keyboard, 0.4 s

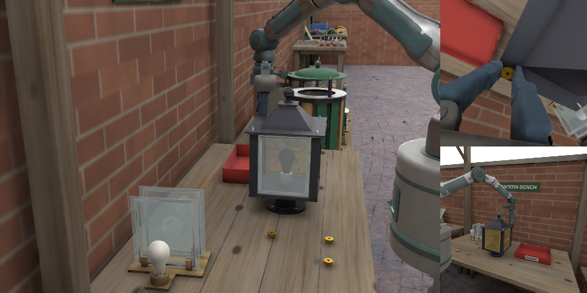R 142 378 1654, -1 100 0, -2 0 -100, 22. Base. Camera 684, 0 29 96, 100 1 0

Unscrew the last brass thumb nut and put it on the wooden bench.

> d8 w5 q50 x4
